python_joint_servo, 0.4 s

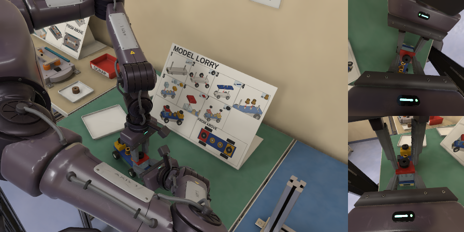R joints 69 52 -116 101 -17 35 35, 350 -46 51, -22 87 -45, 97 24 0, 39. L joints 93 6 -109 105 -71 -2 123, 348 -34 95, 0 0 -100, -91 -41 0, 34. Torso joints 824. Base. Camera 125 -615 807, 37 65 -67, 88 -47 4
right.servo_j([1.203, 0.915, -2.020, 1.761, -0.288, 0.608, 0.612])
right.gripper.move(0.039)
left.servo_j([1.621, 0.098, -1.905, 1.834, -1.242, -0.039, 2.147])
left.gripper.move(0.034)
torso.move(0.824)
base.move(0.000, 0.000, 0.000)

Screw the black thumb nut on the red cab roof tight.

right.gripper.move(0.030)
left.servo_j([1.592, 0.109, -1.878, 1.830, -1.271, -0.057, 2.385])
left.gripper.move(0.018)
